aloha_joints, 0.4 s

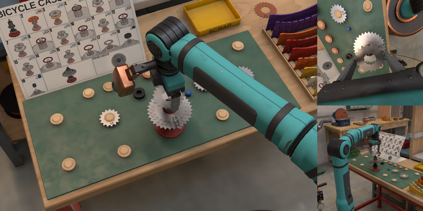R joints -30 -10 101 0 89 -68, 483 247 178, 0 0 -100, -99 -14 0, 83. Camera -157 408 1143, 53 -11 -84, -24 -97 -2
[-0.529, -0.179, 1.768, 0.003, 1.550, -1.180, 0.76]

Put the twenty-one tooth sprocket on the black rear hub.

[-0.520, -0.184, 1.836, -0.004, 1.487, -1.189, 0.67]
